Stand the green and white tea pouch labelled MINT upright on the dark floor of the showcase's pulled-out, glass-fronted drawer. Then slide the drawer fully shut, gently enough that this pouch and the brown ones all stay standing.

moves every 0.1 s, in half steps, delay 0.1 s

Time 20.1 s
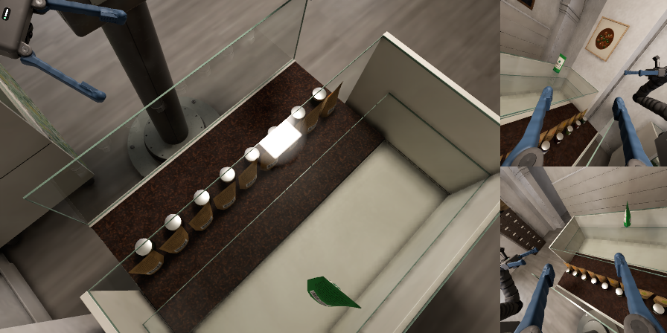C570 R443622341587549494479525406124e351656309 L521650416482507402408464515124e492711511

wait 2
R507498498503500500500
R517496494504500498500
R531492490507500498500e515496495
R545490487510500498500e521492495
R560490482514500497500e528488493
R576492478518502498500e537488493
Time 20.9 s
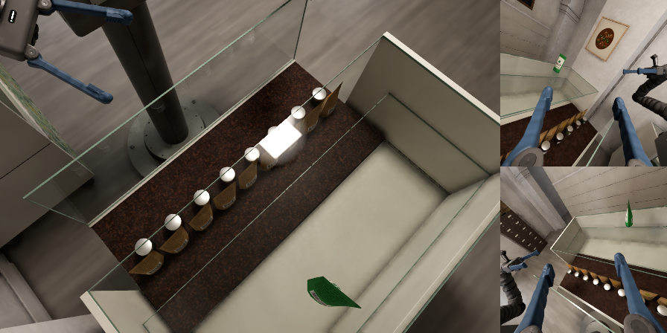C570 R447621339587549496479529406124e353656308 L521650416482507402408464515124e492711511

R591494473518502498500e544486491
R606500468520504499500e551482490
R622508466520506499500e556478492
R633520463521508501500e561476494
R643532459517512502500e563472494
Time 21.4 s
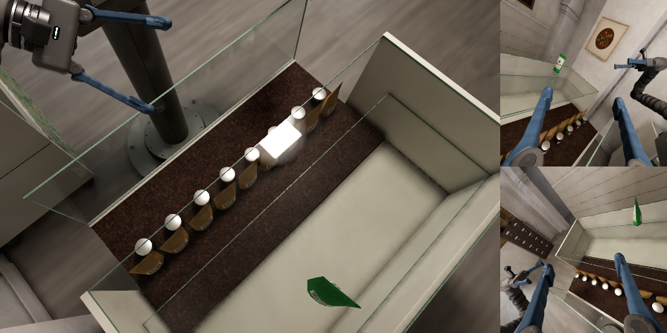C570 R468621333587549501478542412124e365651306 L521650416482507402408464515124e492711511

R650546454516514504500e568468495
R654562450511516505500e568462498
R654576444507520507500e569458499
R648590436502522507500e569454502
R639598428497524509500e569452505
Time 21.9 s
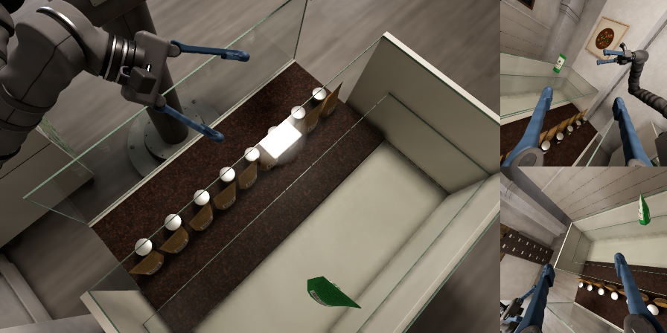C570 R496630325585553499469549419124e376645305 L521650416482507402408464515124e492711511

R627604417489524509500e567450508
R612604407483524509500e564446511
R596600395478524506500e560444512
R577592386475524506500e554444515
R560578375469522507500e550444517
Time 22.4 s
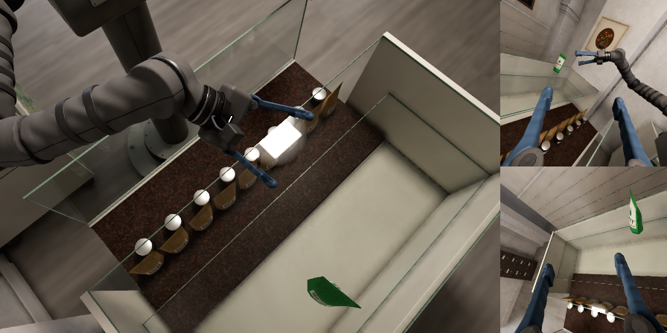C570 R522650308580557482453541422124e390635307 L521650416482507402408464515124e492711511

R544562371466520507500e547446517
R530544369463516504500e542446517
R518526369463514504500e536450517
R509508374465512503500e532452519
R502494384468512502500e527456517
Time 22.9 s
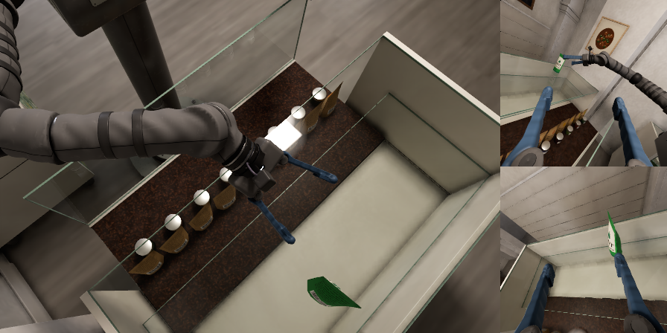C570 R531663281574553458441520422124e401622311 L521650416482507402408464515124e492711511

R497486395469510501500e523462516
R493480411473508502500e519468515
R492478427476506502500e516472512
R494478445482504502500e512478511
R495484462487502502500e507486507
